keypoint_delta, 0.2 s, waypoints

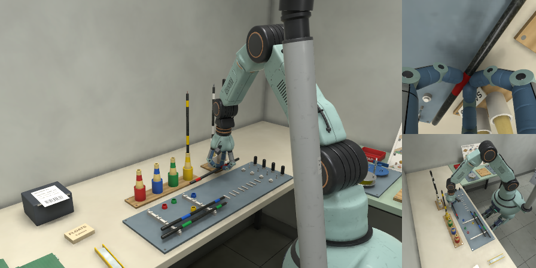R 83 565 1219, -3 100 8, -70 -8 71, 7, tips 0 -17 133, 7 5 133, -7 5 133. Base. Camera 603, 0 33 94, 100 -1 0

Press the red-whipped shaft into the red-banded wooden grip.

R474473459469494543481488534t500504498i497497497m504497497 B500500500
